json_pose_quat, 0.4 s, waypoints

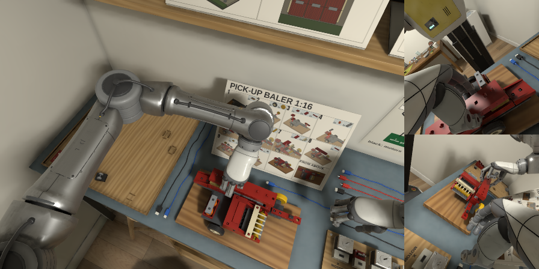R 633 -251 148, 0 1 -100, -23 97 1, 40, tips 14 23 134, 25 79 135, 6 79 135, -11 79 131. L 547 77 139, 0 0 -100, 97 24 0, 34, tips 14 -25 134, 26 -75 135, 7 -76 135, -11 -46 60. Base. Camera 274 -42 852, 42 35 -84, 61 -79 -2
{"right": {"position": [0.633, -0.251, 0.148], "rotation": [0.000, 0.117, -0.993, -0.004], "gripper": 0.040, "thumb": [0.014, 0.023, 0.134], "index": [0.025, 0.079, 0.135], "middle": [0.006, 0.079, 0.135], "ring": [-0.011, 0.079, 0.131]}, "left": {"position": [0.547, 0.077, 0.139], "rotation": [0.000, -0.617, -0.787, 0.000], "gripper": 0.034, "thumb": [0.014, -0.025, 0.134], "index": [0.026, -0.075, 0.135], "middle": [0.007, -0.076, 0.135], "ring": [-0.011, -0.046, 0.060]}, "base": [0.000, 0.000, 0.000]}

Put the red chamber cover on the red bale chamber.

{"right": {"position": [0.633, -0.250, 0.148], "rotation": [-0.001, 0.117, -0.993, -0.004], "ring": [-0.011, 0.080, 0.131]}, "left": {"position": [0.546, 0.079, 0.138], "gripper": 0.019, "thumb": [0.015, -0.054, 0.125], "index": [0.024, -0.062, 0.131], "middle": [0.007, -0.062, 0.130], "ring": [-0.011, -0.045, 0.060]}, "base": [0.000, 0.000, 0.001]}
